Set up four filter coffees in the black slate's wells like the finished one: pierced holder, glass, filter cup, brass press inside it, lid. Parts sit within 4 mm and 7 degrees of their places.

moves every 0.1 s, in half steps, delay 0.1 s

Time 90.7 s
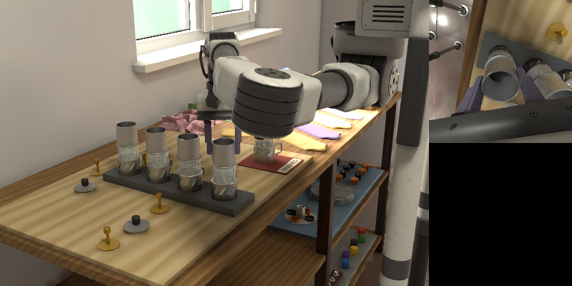C519 R501600514499600500400499503052e515547425

hold
hold
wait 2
R500484500
R499466502500500500467e497488505
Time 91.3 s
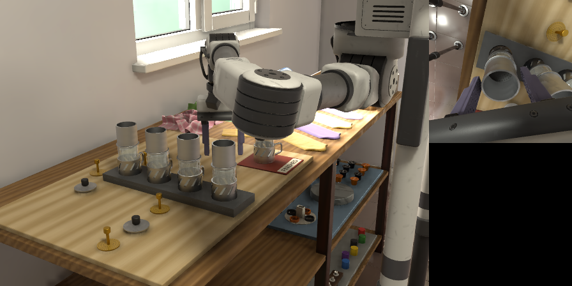C519 R501600514499600500400499503064e515548425

R495450506e492478512
R488444516e482476518
R466454539e462468544
R448470564e442474566
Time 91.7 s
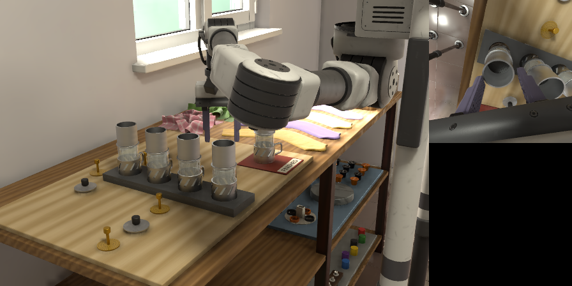C519 R500591516499600500400499503047e514544427

R430484586
R421494597
R416500602
R415506604
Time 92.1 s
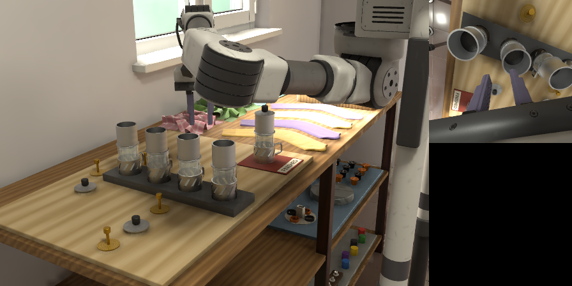C519 R486587532499600500400499503031e500539443

R415510604
R416514602
R417522600
R420532599
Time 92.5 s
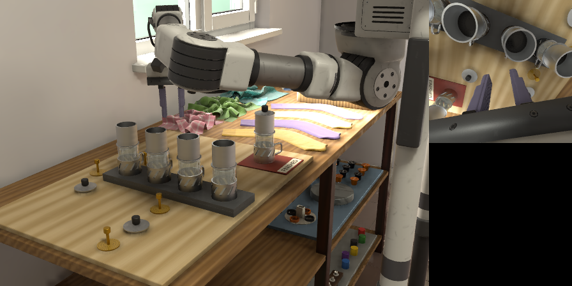C519 R469588553500600500400500503031e489539465

R421550596
R430564586
R445578565
R462584544
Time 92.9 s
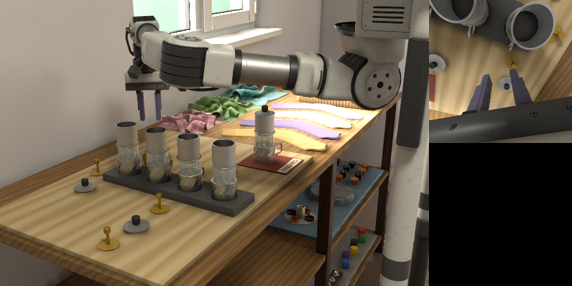C519 R453597572500600499400500503031e483543487

R478572523
R491550509
R497524501
R500510500
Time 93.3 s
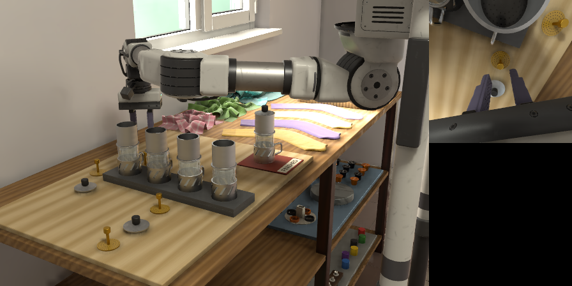C519 R448611578500600499400500503031e482550494

hold
hold
R501520498
R501540498
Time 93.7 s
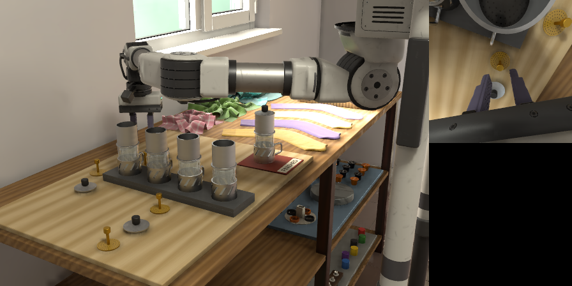C519 R448613578499600500400499503031e482551494

R501552498
R500546500500500500478
R500530500
R500512500
